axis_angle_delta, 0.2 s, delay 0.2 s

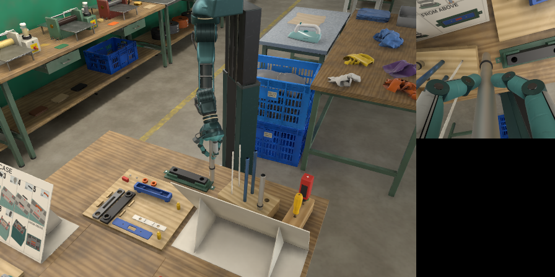R 254 460 270, 0 1 -100, -9 -100 -1, 16, tips 0 -16 152, 15 9 152, -14 8 153. Base. Camera 703 1496 1166, -31 -75 -59, -92 40 -2

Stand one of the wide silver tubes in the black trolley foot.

position: -0.5 -7.6 -5.3; rotation: -0.14 0.04 -0.99 2.6; gripper: 0.2; thumb: 0.0 0.9 -0.4; index: -1.2 -0.6 -0.6; middle: 1.3 -0.8 -0.7
base: 0.0 0.0 0.0
